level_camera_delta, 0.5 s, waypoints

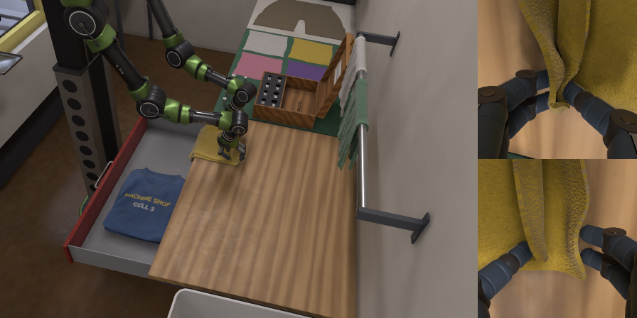R 92 1277 1267, 30 94 15, 95 -29 -9, 41, tips 0 -30 146, 12 28 147, -12 28 146. L 110 1278 1430, 23 97 -6, -94 24 26, 0, tips 0 10 147, 12 -7 146, -12 -7 145. Base. Camera 2128, 6 71 70, 100 -9 0

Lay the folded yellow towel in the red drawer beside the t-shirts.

R517501495500500500499t500501499i500500500m500500500 L500500500500500500499t500472483i500520490m500518492 B500500500
